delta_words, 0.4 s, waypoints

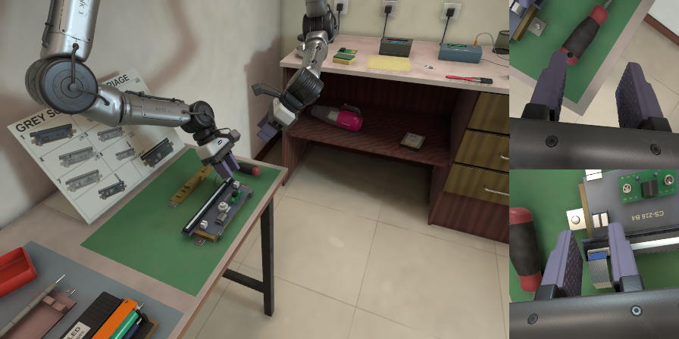R -93 553 745, 45 86 -23, -45 0 -89, 26. L 9 479 835, -64 77 2, 3 0 100, 46. Base. Camera 621, -2 60 80, 100 4 0

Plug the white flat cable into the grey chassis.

R left 2 up 64 near 20 tipaway 0 open 40 L right 0 tipaway 0 B500500500
